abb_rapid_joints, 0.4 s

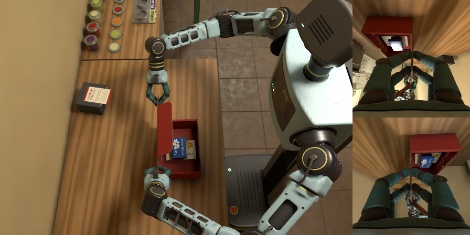R joints 37 41 -38 85 89 -79 -156, 512 -157 1040, 0 64 -77, -100 3 2, 0, tips 19 -8 128, 19 5 128, -19 6 128, -19 -7 129. L joints 58 48 -70 84 106 -64 -158, 514 141 1041, -1 -64 -77, 100 0 -1, 0, tips 19 9 128, 19 -4 128, -19 -6 128, -19 7 128. Torso joints 872. Base. Camera 434 512 2184, 1 -46 -89, -100 3 -3
T_ROB_R: MoveAbsJ [37.2,40.9,-38.4,84.6,88.5,-78.7,-156.2], vmax, fine, tool0;
T_ROB_R: g_MoveTo 0.0;
T_ROB_R: Set_thumb [18.6,-7.7,128.4];
T_ROB_R: Set_index [18.6,5.2,128.0];
T_ROB_R: Set_middle [-18.6,6.2,128.5];
T_ROB_R: Set_ring [-18.6,-6.6,128.6];
T_ROB_L: MoveAbsJ [57.6,48.2,-69.9,83.7,106.4,-64.4,-157.7], vmax, fine, tool0;
T_ROB_L: g_MoveTo 0.0;
T_ROB_L: Set_thumb [18.5,8.6,128.2];
T_ROB_L: Set_index [18.6,-4.5,127.8];
T_ROB_L: Set_middle [-18.6,-5.7,127.6];
T_ROB_L: Set_ring [-18.6,7.1,128.0];
Set_torso [872.1];
Set_base [0.0,0.0,0.0];

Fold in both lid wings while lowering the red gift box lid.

T_ROB_R: MoveAbsJ [27.2,49.7,-36.9,102.4,80.5,-63.4,-131.5], vmax, fine, tool0;
T_ROB_R: Set_thumb [18.6,8.2,119.5];
T_ROB_R: Set_index [18.6,-19.2,111.3];
T_ROB_R: Set_middle [-18.6,-20.3,110.6];
T_ROB_R: Set_ring [-18.6,20.2,110.1];
T_ROB_L: MoveAbsJ [54.4,57.7,-72.1,101.5,93.5,-48.3,-129.3], vmax, fine, tool0;
T_ROB_L: Set_thumb [19.1,-5.6,121.1];
T_ROB_L: Set_index [18.6,19.6,111.2];
T_ROB_L: Set_middle [-18.6,17.6,112.0];
T_ROB_L: Set_ring [-18.6,-18.8,110.1];
Set_base [0.1,-0.2,0.0];
